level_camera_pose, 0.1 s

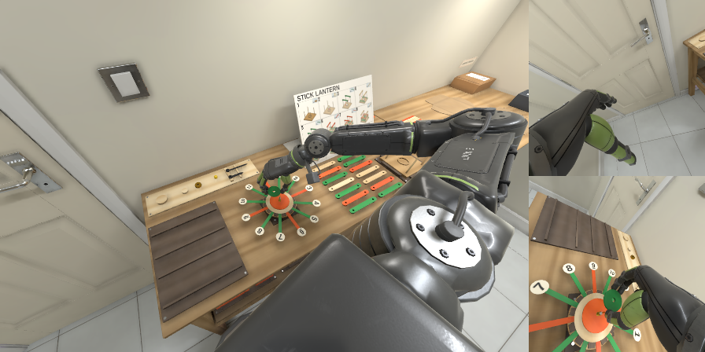R 31 513 401, -3 100 1, -100 -3 8, 38, tips 15 19 124, 24 72 125, 6 72 125, -10 42 57, -22 42 52. L -571 259 -174, 0 100 0, 66 0 -75, 96, tips 15 12 123, 21 -106 124, 4 -106 125, -13 -107 122, -28 -104 102. Base. Head -41 48. Camera 604, 0 74 67, 100 0 0
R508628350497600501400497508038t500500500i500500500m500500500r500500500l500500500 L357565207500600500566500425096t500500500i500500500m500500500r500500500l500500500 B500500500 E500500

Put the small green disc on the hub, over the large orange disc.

R513629349497600500400497504023t500507499i499496499m500497499r500500501
